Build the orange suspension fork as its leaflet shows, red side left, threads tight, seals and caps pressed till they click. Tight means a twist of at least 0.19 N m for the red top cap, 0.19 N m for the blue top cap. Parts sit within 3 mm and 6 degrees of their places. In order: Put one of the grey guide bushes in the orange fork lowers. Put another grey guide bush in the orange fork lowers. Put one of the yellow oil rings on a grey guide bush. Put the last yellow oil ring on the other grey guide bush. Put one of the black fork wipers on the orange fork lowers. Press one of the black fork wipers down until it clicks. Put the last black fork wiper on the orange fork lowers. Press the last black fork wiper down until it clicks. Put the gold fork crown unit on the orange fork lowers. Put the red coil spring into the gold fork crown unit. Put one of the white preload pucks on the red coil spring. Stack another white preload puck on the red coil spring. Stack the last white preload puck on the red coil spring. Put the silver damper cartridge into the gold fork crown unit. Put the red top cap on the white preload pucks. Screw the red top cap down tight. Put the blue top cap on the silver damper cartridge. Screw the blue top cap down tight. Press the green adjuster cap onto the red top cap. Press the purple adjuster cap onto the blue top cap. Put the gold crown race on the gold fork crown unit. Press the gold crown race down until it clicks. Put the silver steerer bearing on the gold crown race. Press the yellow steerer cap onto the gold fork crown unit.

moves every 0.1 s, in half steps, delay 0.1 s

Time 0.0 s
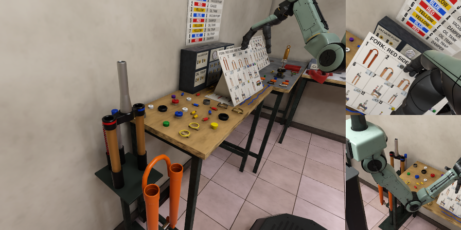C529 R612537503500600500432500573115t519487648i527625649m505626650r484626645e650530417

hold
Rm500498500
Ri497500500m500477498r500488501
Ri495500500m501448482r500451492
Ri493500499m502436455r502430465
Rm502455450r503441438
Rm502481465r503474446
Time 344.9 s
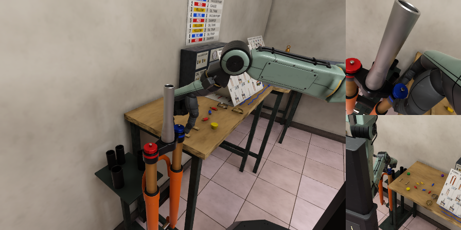C529 R511581378493599489418500557023t519527648i520585650m508553580r487550571e625530348

R498500501498452501500
R498500501498452501500m500500501
R498500501500452500500
R498500501500452500500
R498500501500450500500
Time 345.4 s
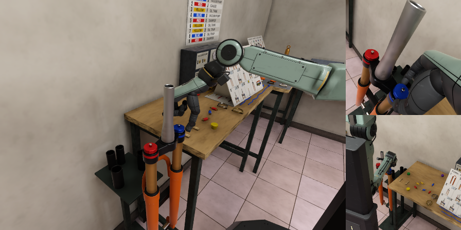C529 R511581378498599486402500518023t519527648i520585650m508553581r487549572e621530347

R498500501500444500500
R498498501500438500500m500500502r500500502
R498498501500440500500
R498500501497462499500m500500502r500500502
Ri500501500m500500503r500499503
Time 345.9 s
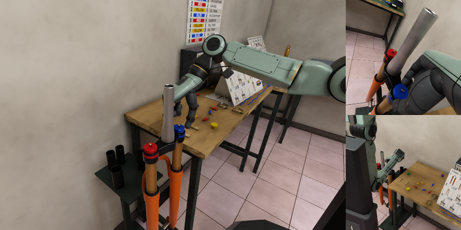C529 R510580378504599487407499464023t519527648i520585650m508553583r487549574e607531354

Rr500499504
Rm500500503r500499504
Rt500501500i500499500m500500505r500500503
R500500500502502499500t500504500i500496500m500500504
R501500502502504499500
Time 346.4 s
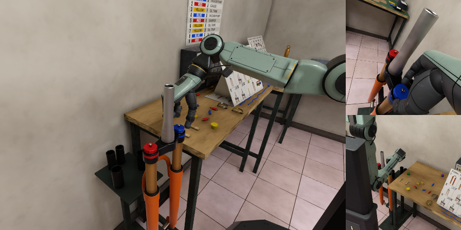C529 R510581378505599487407500464023t519527648i520586650m508552588r487548579e606531355

R501500502500512500500t500504500i500495500
R502500499500522500500t501504499i501495499
R502500499500538500500t501516496i502483496m500500497r500500497
R503500501500554500500t503527492i504472491m500500496r500500496
R504500500501560502500t504530490i505469489
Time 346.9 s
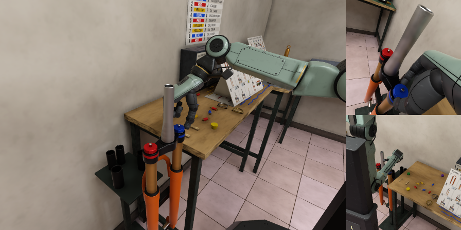C529 R510581378502599486400501493016t519532648i520582650m508552587r487548577e614531350

R504500500501558502500t504531490i506468489m500500496r500500497
R503500501501552502500m500500496r500500497
R502500499500548500500m500500496r500500497
R502500499502548499500t505529491i502471490m500500496r500501497
R502502499502548499500t505525492i500474491m500500496r500501497
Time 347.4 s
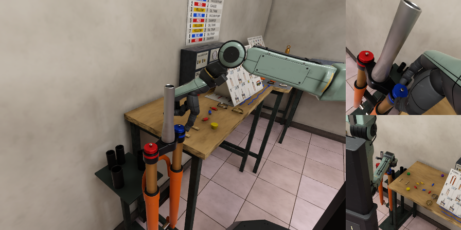C529 R511581378495599486408501538016t518532648i524581650m508552581r487549573e622530347

R502500499500548500500t505523493i500477492m500500496r500501497
R502500499500548500500t504522494i501478494m500501497r500501497
R502502499501548502500i503479494
R502500499501548502500t502522494m500501499r500501498
R502500499500550500500t502521494i503480494m500501499r500502499
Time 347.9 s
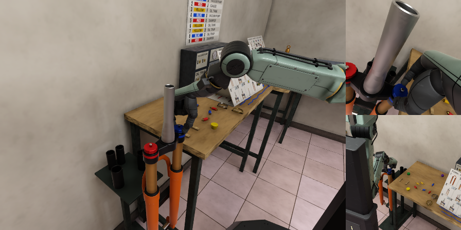C529 R511581378489599491434500575017t521531648i520582650m508553577r487550568e625530349

R499500498500554500500
R499500498502556499500
R501500497499560498500t502522494i504478494
R501500497499568498500t502523493i504477493
R499500498499574498500
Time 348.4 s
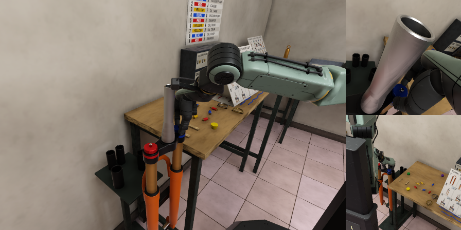C529 R511581377485599498484500599017t521531648i521581650m508554576r487552567e616531352

R499500498499554498500
R500500500501522497500
hold
R501500502499500498500
Rt502521494i502479494
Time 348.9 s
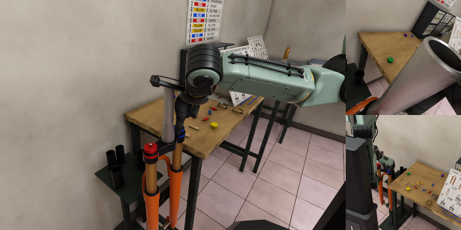C529 R511581377486599502515500599017t520531648i521581650m508554576r487552567e604531351

R500500500500498500500t501510498i501491498
R500500500500494500500t499500500i501500500
R501500502500470500500t500499500i501501500
R502500504500442500500
R502500504500428500500t500499500i500501500
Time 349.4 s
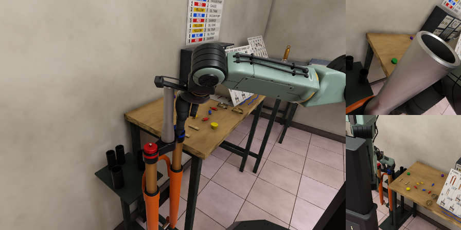C529 R511581377487599499492500600021t520529648i521584650m508554576r487552567e611531352

R501500502501432502500t500499500i500501500
R500500500499442503500t500498500i500502500
R498500501499446503500i500501500
R498500501500446500500t500499500
R498500501500448500500m500500501r500499501
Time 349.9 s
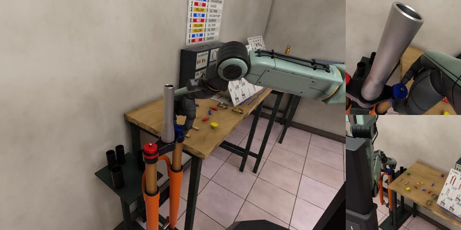C529 R511581378490599492439501579023t520527648i521586650m508554576r487552567e624530350

R500500500499452503500i499500500m500499506r500498506
R498498501499454503500t499500500m500498508
R499498503499454503500m500499506r500499505
R498500501498452501500
R498500501500452500500m500500501r500499502
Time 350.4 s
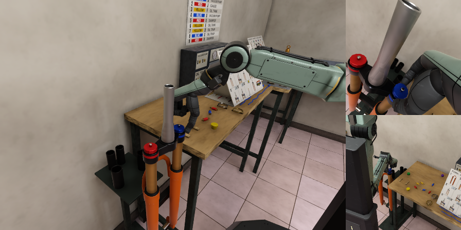C529 R511581378494599487410500543023t520527648i520586650m508553583r487550574e624530347

R498500501500452500500m500500501
R498500501500452500500
R498500501500452500500m500500502r500500501
R498498501498446501500
R498500501498438501500m500500503r500500503
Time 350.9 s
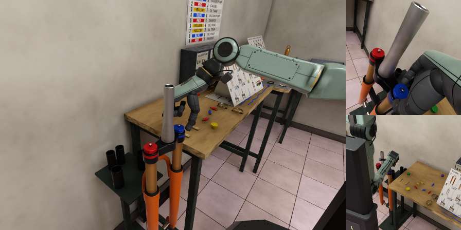C529 R511581378500599486400500496023t519527648i520586650m508552585r487549576e615531349

R496500502500436500500t500499500
R498500501499456498500m500500503
R500500500499482498500r500499502
hold
hold
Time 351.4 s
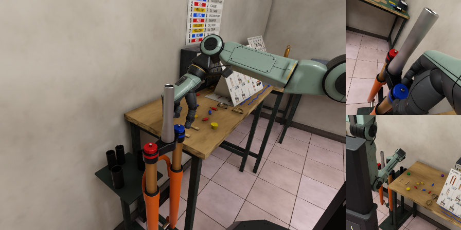C529 R510581378505599487407499464023t519526648i520586650m508552589r487548579e606531354

R500498500500502500500i500499500m500500501
R497500499500506500500t500504500i500495500
R499500498499514498500i500494500
R502500499499522498500t500504500
R504500500500538500500t501504499i501494498
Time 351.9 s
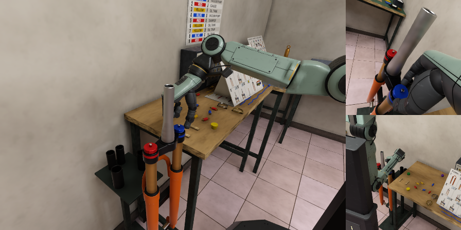C529 R510580378504599486404500474019t519529649i520583651m508552589r487548580e609531353

R504500500503552501500t502516496i503482495m500500497r500501497
R503500501503560501500t503527492i505471490m500499496r500500496
R503500501501558502500t503530490i505469489
R503500501501552502500t503531490i505468489m500500496r500500497
R502500499500548500500m500500496r500500497
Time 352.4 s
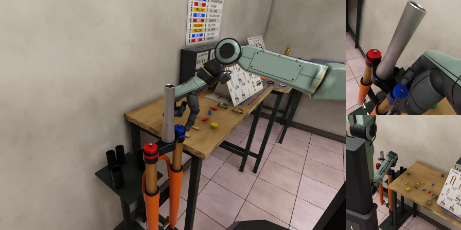C529 R511581378497599486403500525016t519531648i521581650m508551585r487548575e621530347

R502500499500548500500m500500496r500500497
R504500498500548500500t504527492i503472490m500500496r500501497
R502500499502548499500t504523493i502476492m500500496r500501497
R502502499502548499500t504520495i502479494m500500496r500501497
R502502499501548502500t503518496i503481495m500501497r500501497
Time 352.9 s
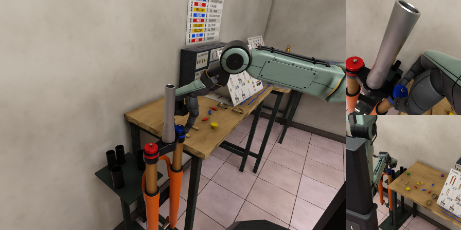C529 R511580377491599489425500566016t520531648i520580650m508552578r487549570e625530348

R502500499500548500500t502517496i502483495
R502500499500550500500t502516496m500502499r500501498
R499500498500554500500i502484496r500502499
R499500498500556500500t502517496i503483496m500501499
R499500498500558500500t502519495i503481495
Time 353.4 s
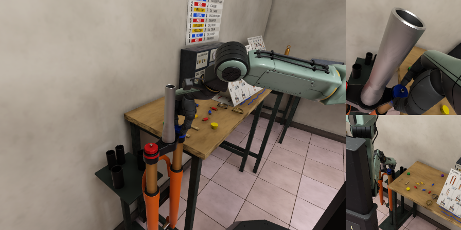C529 R511580377487599494461500592018t520530648i520581650m508554576r487551568e621530351

R501502497499568498500
R500502496499576498500t501517496i502483495
R498500496501554497500t501516496
R497500499501522497500
R500500500
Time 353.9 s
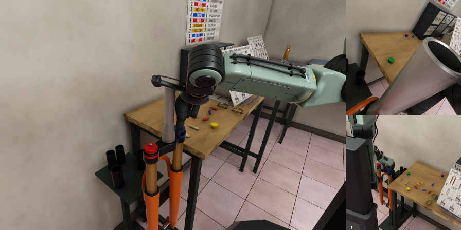C529 R511580377485599503515499599018t519531648i520581650m508554575r487552568e605531351

Rt503518496i503481495
R500500500499500498500
hold
Rt502512497i502487497
R500500500500496500500t500503499i500497499
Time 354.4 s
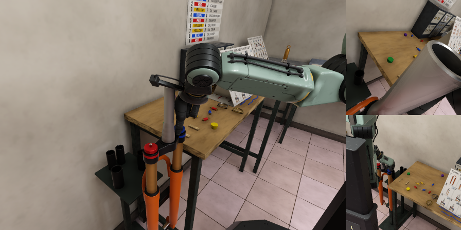C529 R511580377486599502516500599018t520531648i520581650m508554575r487552568e604531351

R500500500500482500500t500499500i500501500
R501500502500456500500
R501500502500434500500t500499500
R501500502500430500500t500499500i500501500
R501500502499438503500t500497500i500502500
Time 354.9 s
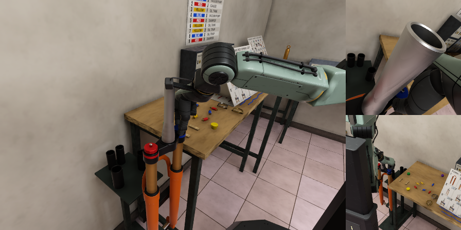C529 R511580377488599496472500596021t520528648i520583650m508554575r487552568e616531352

R499500503499444503500
R498500501501446502500t500499500m500500501r500500501
R498500501501448502500m500499506r500498505
R500500500499450503500m500498509r500497508
R501500502498452501500m500498509r500497508
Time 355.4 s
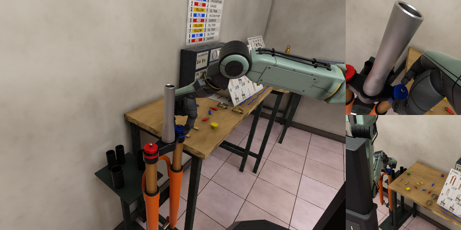C529 R511581377491599491432500573024t520526648i520585650m508553579r487551571e624530350

R499500503498452501500m499500507r500499506
R498500501499452503500m500500503r500500504
R498500501501454502500m500500503
R498498501500454500500m500501502r500500501
R498498501500452500500
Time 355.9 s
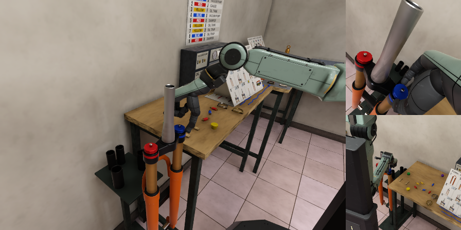C529 R511581377496599487405500531023t520526648i520585650m508552589r487549579e622530347

R498500501500450500500
R496500502498448501500m500500501
R496500502497442499500
R498500501499438498500
R498500501500444500500
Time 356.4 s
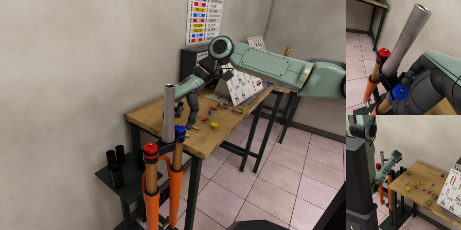C529 R510581378503599486403500478023t520526648i520585650m508552590r487549579e610531352

R498498501500468500500
hold
R502500499
hold
hold
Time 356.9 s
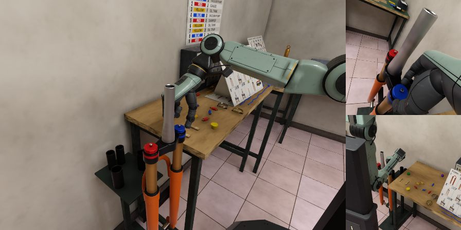C529 R511580378505599487407500464023t520526648i520585650m508552590r487549579e606531354

hold
R498502501
hold
R499500498
hold
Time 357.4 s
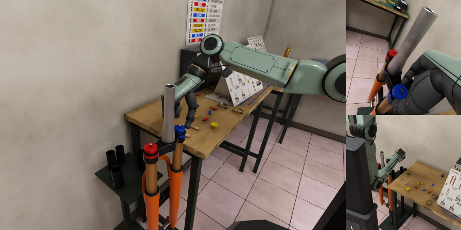C529 R510581378505599487407500464023t520526648i520585650m508552590r487549579e606531354

R500500500
Ri500498499
Rt499503501i500494500
R501500502500502500500t500504500i500495500
R501500502500510500500t500505500
R501500502500520500500t500508498i501492498m500500499
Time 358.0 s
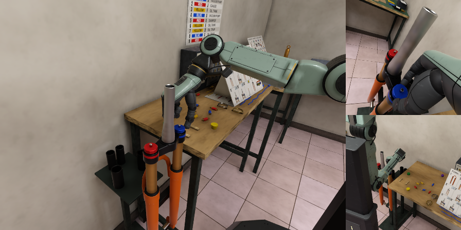C529 R510581378505599487406500466020t520528649i520582650m508552590r487549579e606531354

R502500499500534500500t502519495i503481494m500500496r500500497
R504500498500550500500t503528491i505472490
R504500498500558500500m500500496r500500496
R502498499501558502500t504530491i504471490m500500496r500500497
R502498499501554502500m500500496r500500497
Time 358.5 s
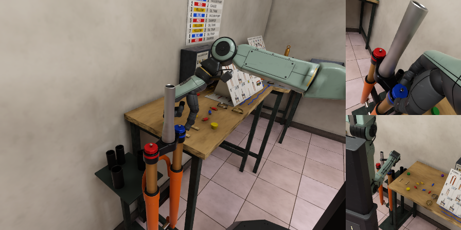C529 R511581378499599486400500507017t518531648i522580650m508552585r487549575e616531349

R502500499500550500500t505528492i503473491m500500496r500500497
R502500499502548499500t505526493i504475492m500500496r500501497
R502500499502548499500t505524493i503477493m500500496r500501497
R502500499500548500500t505522494i503479494m500500497r500501497
R501500497500548500500t504520494i503480494m500501497r500501497
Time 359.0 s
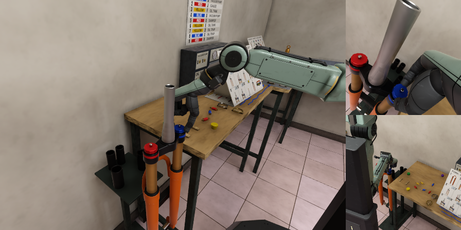C529 R511581378492599488417501556017t519530648i520580650m508553578r487550570e625530347

R501500497502548499500t504520495i503481494
R501500497502546499500r500501498
R501500497500550500500t504521495i503479494
R499500498500554500500t504523494i503477493m500501500
R498500496500554500500
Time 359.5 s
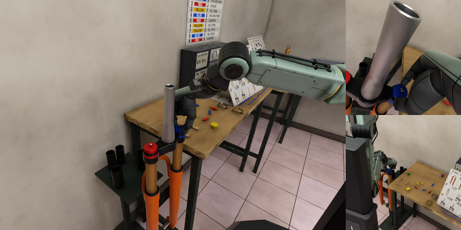C529 R511581378488599492448500586018t519530648i520580650m508554576r487551567e624530350

R498500496502556499500
R498500496501566497500
R498500496499576498500
R498498496499564498500
R498498496499532498500t504522494i503478494
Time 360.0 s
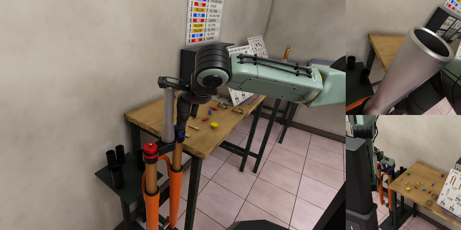C529 R511581377485599502512500599018t519530648i520580650m508554576r487551567e606531351

hold
hold
Rt504520495i503479494
R499500498499498498500t502511498i501488497
R500500500499494498500t500501500i500499500
